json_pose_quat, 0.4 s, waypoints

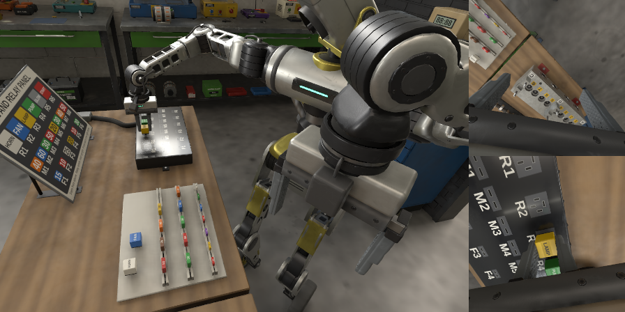R 236 -575 58, 0 0 -100, 83 -56 0, 27. L 464 192 368, 0 0 -100, 0 100 0, 110. Base. Camera 695 229 634, -62 -48 -62, -65 75 8
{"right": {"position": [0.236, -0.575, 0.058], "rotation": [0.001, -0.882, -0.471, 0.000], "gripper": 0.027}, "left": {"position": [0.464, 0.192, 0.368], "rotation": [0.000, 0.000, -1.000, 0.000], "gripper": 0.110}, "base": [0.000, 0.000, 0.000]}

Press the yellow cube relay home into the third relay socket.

{"right": {"position": [0.237, -0.574, 0.043], "rotation": [0.000, -0.882, -0.472, 0.000], "gripper": 0.000}}
